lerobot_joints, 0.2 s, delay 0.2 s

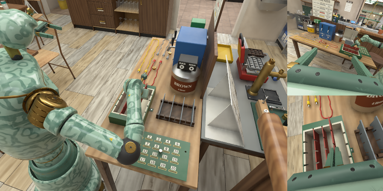R joints 58 60 -47 120 -142 82 -3, 537 -242 97, 49 29 -82, 50 -86 0, 3. L joints 12 45 58 129 -98 104 -52, 377 362 331, 66 -72 -21, -74 -67 -1, 110. Torso joints 243. Base. Camera 73 -750 769, 50 52 -69, 73 -69 0
{"right_j1.pos": 57.6, "right_j2.pos": 60.5, "right_j3.pos": -46.8, "right_j4.pos": 120.5, "right_j5.pos": -141.8, "right_j6.pos": 82.3, "right_j7.pos": -2.7, "right_grip.pos": 3, "left_j1.pos": 12.1, "left_j2.pos": 45.1, "left_j3.pos": 57.8, "left_j4.pos": 129.1, "left_j5.pos": -98.5, "left_j6.pos": 104.1, "left_j7.pos": -51.5, "left_grip.pos": 100, "t1.pos": 243.2, "forward.pos": 0.0, "left.pos": 0.0, "turn_left.pos": 0.0}

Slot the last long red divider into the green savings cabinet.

{"right_j1.pos": 56.7, "right_j2.pos": 60.5, "right_j3.pos": -47.0, "right_j4.pos": 120.3, "right_j5.pos": -142.2, "right_j6.pos": 81.2, "right_j7.pos": -2.4, "right_grip.pos": 0, "left_j1.pos": 12.1, "left_j2.pos": 45.1, "left_j3.pos": 57.8, "left_j4.pos": 129.2, "left_j5.pos": -98.5, "left_j6.pos": 104.1, "left_j7.pos": -51.5, "left_grip.pos": 100, "t1.pos": 243.2, "forward.pos": 0.0, "left.pos": 0.0, "turn_left.pos": 0.0}
